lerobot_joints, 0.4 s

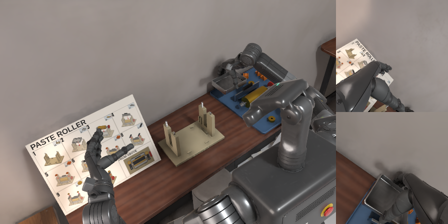R joints 67 38 -35 90 46 -87 23, 619 -273 98, 4 1 -100, 100 7 4, 96, tips 15 -11 123, 21 99 125, 4 100 126, -13 100 122, -28 93 108. L joints 36 37 54 129 87 -91 86, 355 365 361, 47 -88 6, -88 -47 -3, 96, tips 15 12 123, 21 -106 124, 4 -106 125, -13 -107 122, -28 -104 102. Torso joints 228. Base. Camera -253 456 1002, 66 -30 -69, -51 -85 -11
{"right_j1.pos": 67.0, "right_j2.pos": 38.4, "right_j3.pos": -34.5, "right_j4.pos": 89.8, "right_j5.pos": 45.6, "right_j6.pos": -87.4, "right_j7.pos": 23.2, "right_grip.pos": 100, "right_thumb_x.pos": 15.3, "right_thumb_y.pos": -11.2, "right_thumb_z.pos": 123.4, "right_index_x.pos": 20.7, "right_index_y.pos": 99.5, "right_index_z.pos": 124.7, "right_middle_x.pos": 3.7, "right_middle_y.pos": 99.9, "right_middle_z.pos": 125.6, "right_ring_x.pos": -12.9, "right_ring_y.pos": 99.8, "right_ring_z.pos": 121.6, "right_little_x.pos": -28.1, "right_little_y.pos": 93.4, "right_little_z.pos": 107.7, "left_j1.pos": 36.2, "left_j2.pos": 37.3, "left_j3.pos": 53.8, "left_j4.pos": 129.1, "left_j5.pos": 86.7, "left_j6.pos": -91.4, "left_j7.pos": 86.0, "left_grip.pos": 100, "left_thumb_x.pos": 15.0, "left_thumb_y.pos": 11.9, "left_thumb_z.pos": 123.1, "left_index_x.pos": 21.1, "left_index_y.pos": -105.6, "left_index_z.pos": 124.2, "left_middle_x.pos": 4.0, "left_middle_y.pos": -106.2, "left_middle_z.pos": 125.3, "left_ring_x.pos": -12.6, "left_ring_y.pos": -106.9, "left_ring_z.pos": 121.5, "left_little_x.pos": -28.2, "left_little_y.pos": -104.4, "left_little_z.pos": 102.2, "t1.pos": 228.0, "forward.pos": 0.0, "left.pos": 0.0, "turn_left.pos": 0.0}

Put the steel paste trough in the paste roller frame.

{"right_j1.pos": 75.8, "right_j2.pos": 31.7, "right_j3.pos": -37.6, "right_j4.pos": 95.9, "right_j5.pos": 45.4, "right_j6.pos": -100.8, "right_j7.pos": 33.5, "right_grip.pos": 84, "right_thumb_x.pos": 14.3, "right_thumb_y.pos": 26.8, "right_thumb_z.pos": 127.4, "right_index_x.pos": 20.2, "right_index_y.pos": 76.4, "right_index_z.pos": 126.2, "right_middle_x.pos": 3.9, "right_middle_y.pos": 89.9, "right_middle_z.pos": 125.8, "right_ring_x.pos": -12.6, "right_ring_y.pos": 94.3, "right_ring_z.pos": 122.3, "right_little_x.pos": -28.1, "right_little_y.pos": 93.4, "right_little_z.pos": 107.8, "left_j1.pos": 36.0, "left_j2.pos": 37.1, "left_j3.pos": 53.9, "left_j4.pos": 129.1, "left_j5.pos": 86.7, "left_j6.pos": -91.4, "left_j7.pos": 85.9, "left_grip.pos": 100, "left_thumb_x.pos": 15.0, "left_thumb_y.pos": 11.9, "left_thumb_z.pos": 123.1, "left_index_x.pos": 21.1, "left_index_y.pos": -105.6, "left_index_z.pos": 124.2, "left_middle_x.pos": 4.0, "left_middle_y.pos": -106.2, "left_middle_z.pos": 125.3, "left_ring_x.pos": -12.6, "left_ring_y.pos": -106.9, "left_ring_z.pos": 121.5, "left_little_x.pos": -28.2, "left_little_y.pos": -104.3, "left_little_z.pos": 102.2, "t1.pos": 228.6, "forward.pos": -0.2, "left.pos": 0.0, "turn_left.pos": 0.0}
